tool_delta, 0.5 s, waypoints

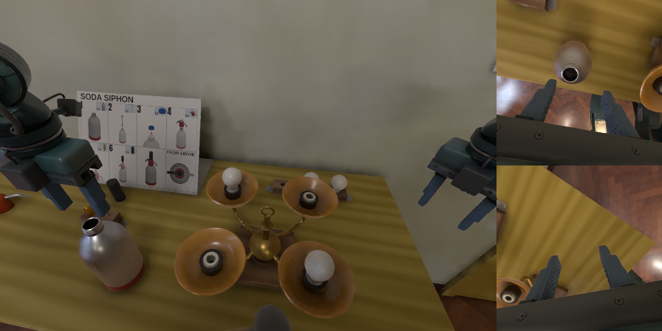R 353 313 257, 0 100 1, 57 1 -82, 54. L -274 281 242, 0 100 0, 98 0 -18, 62. Base. Camera 528, 0 63 77, 100 0 0

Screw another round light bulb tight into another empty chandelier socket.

R500500500500500500500 L500500500500500501500 B500500635
